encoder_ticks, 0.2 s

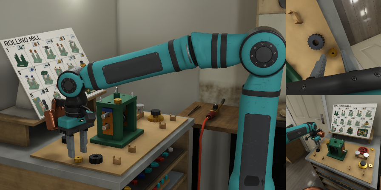R joints -6 -8 114 0 73 24, 566 53 46, 0 0 -100, 32 95 0, 40. Camera -54 1172 576, 33 -91 -27, -94 -34 0
1980,1962,3347,2046,2879,2326,40

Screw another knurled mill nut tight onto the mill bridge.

1980,1965,3363,2046,2860,2326,40
